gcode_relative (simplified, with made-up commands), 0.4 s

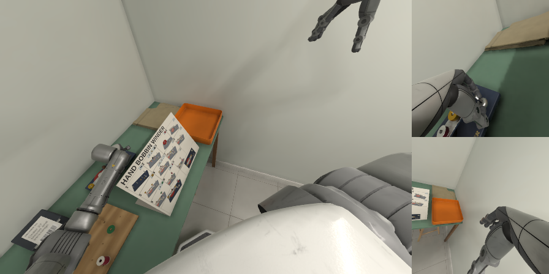R 384 -584 615, 0 0 -100, 100 0 0, 104, tips 9 -10 133, 25 112 135, 7 113 135, -11 113 131. L 741 192 30, 2 -10 -99, -99 -16 0, 9, tips 17 -33 122, 19 -69 124, 7 -48 73, -11 -45 65. Base. Camera 124 -37 736, 59 -29 -76, -45 -90 0

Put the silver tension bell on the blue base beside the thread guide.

T2 G91 G1 X0.0 Y0.0 Z0.0 A0.0 B0.0 C0.0 S9.9
T2 M100 (thumb) 1.0 4.0 1.2
T2 M100 (index) -0.5 -4.1 1.0
